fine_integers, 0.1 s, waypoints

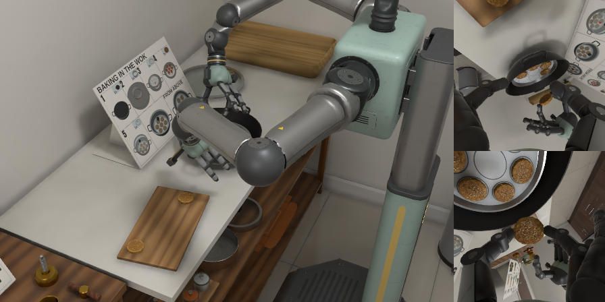R 498 81 181, -29 53 -80, -92 7 37, 42, tips 0 -31 145, 23 91 138, 0 28 147, -23 91 138. L 468 268 166, 22 -59 -78, 89 -20 41, 57, tips 0 38 135, 23 -102 129, 0 -36 136, -23 -102 129. Base. Camera -202 1440 1150, 35 -72 -59, -89 -45 1
49837,8125,18067,-18378,21991,9373,4203,0,-3134,14487,2303,9068,13779,0,2839,14662,-2303,9072,13776,46793,26840,16611,20202,14263,-2231,5670,0,3806,13504,2303,-10227,12892,0,-3633,13635,-2303,-10197,12939,0,0,0

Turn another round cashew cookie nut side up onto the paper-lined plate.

50147,6448,17054,-20235,22606,5801,2825,0,-2702,14411,2303,9141,13767,0,2207,14548,-2303,9144,13764,47017,27998,15245,22048,16129,-1487,5710,0,3827,13503,2303,-10231,12887,0,-3632,13643,-2303,-10163,12957,-20,23,4
